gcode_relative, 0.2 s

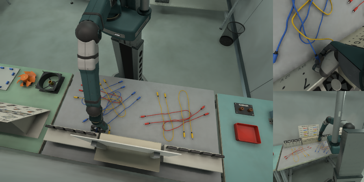R 674 222 44, 64 -36 -68, -29 71 -64, 1, tips 20 35 106, 18 57 108, 7 45 63. Base. Camera 683 533 943, -38 -22 -90, -48 88 -1

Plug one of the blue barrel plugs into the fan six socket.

G91 G1 X1.4 Y1.2 Z0.4 A0.0 B0.0 C0.0 S0.0
M100 (thumb) 0.0 1.1 -1.2
M100 (index) -0.2 -1.0 -1.0
